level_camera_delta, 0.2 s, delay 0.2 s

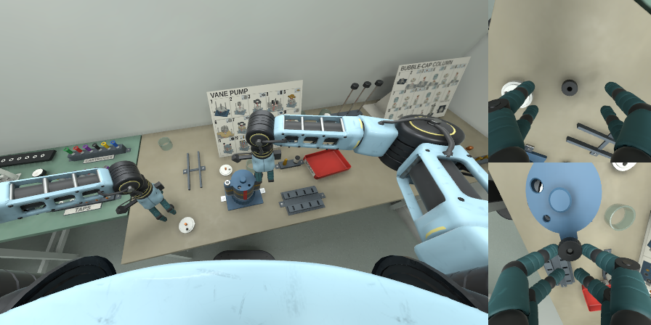R 70 500 275, 14 99 0, -4 0 100, 26, tips 19 -20 131, 19 22 131, -19 14 130, -19 -14 130. L -307 599 198, 0 100 0, -66 0 75, 89, tips 18 53 131, 19 -52 131, -19 -52 131, -19 52 132. Base. Head 0 57. Camera 1447, 0 84 54, 100 0 0

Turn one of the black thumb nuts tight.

R491500484500632500483t500515495i500478492m500485494r500515493 L500500500500500500500i500500500m500500500r500500500 B500500500 E500500
